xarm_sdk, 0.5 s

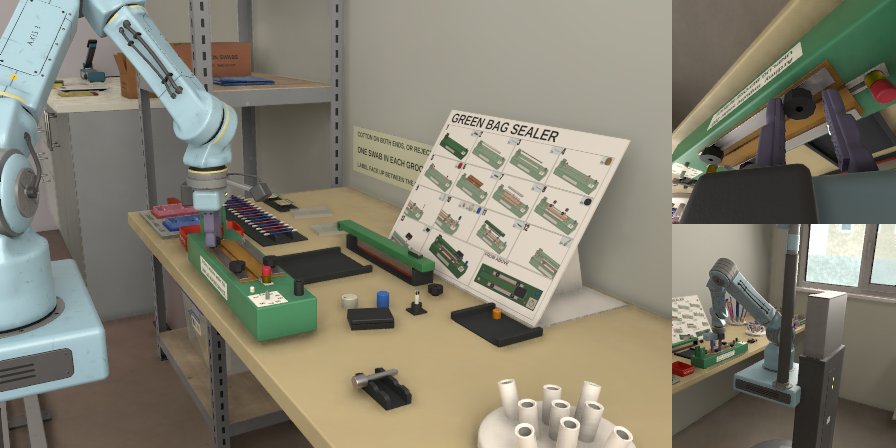R 385 68 81, 0 -1 -100, 50 87 -1, 30. Base. Camera 79 -977 417, 44 85 -28, 89 -46 0
arm.set_servo_cartesian([385.1, 67.9, 81.4, -179.7, 0.1, 150.3])
arm.set_gripper_position(352)
base.move(0.0, 0.0, 0.0)

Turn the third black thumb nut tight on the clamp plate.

arm.set_servo_cartesian([398.0, 66.6, 81.8, -180.0, -0.1, 209.1])
base.move(0.0, 0.1, 0.0)
